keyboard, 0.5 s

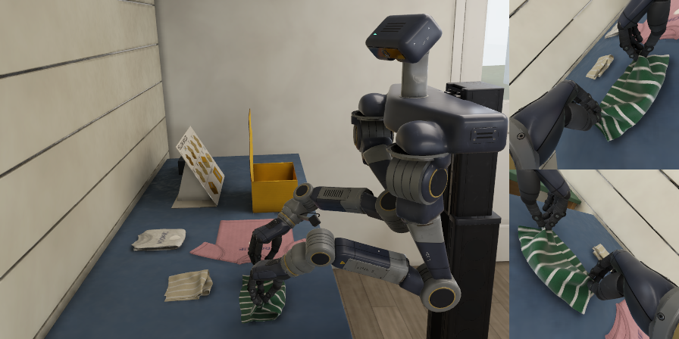R -7 674 1289, -23 97 -10, -88 -25 -41, 0, tips 16 43 123, 21 57 125, 4 56 125, -12 51 122, -28 53 109. L -9 673 1115, -22 97 11, 87 25 -44, 0, tips 15 -39 124, 21 -52 126, 4 -52 126, -12 -47 122, -28 -49 109. Base. Camera 728, -1 29 96, 100 4 0

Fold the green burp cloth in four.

R> a13 f18 k4 e1 j8 L> a9 f18 w1 i4 q1 j8
